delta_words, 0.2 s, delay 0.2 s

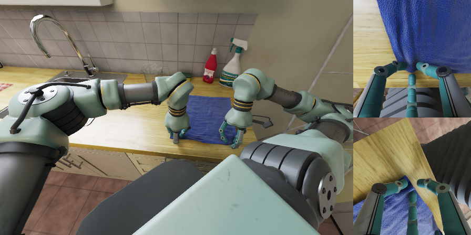R 229 433 251, -3 93 -37, -91 -18 -38, 24, tips 0 -20 146, 18 10 147, -17 11 146. L 2 434 280, 0 100 -3, 92 1 39, 24, tips 0 19 147, 18 -11 147, -18 -10 147. Camera 451, 0 74 67, 100 0 0

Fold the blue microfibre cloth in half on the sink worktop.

R left 5 down 4 away 4 tipaway 0 close 15t500506501i492495500m506495500 L right 6 down 2 away 2 tipaway 0 close 17t500491499i493505500m508505499
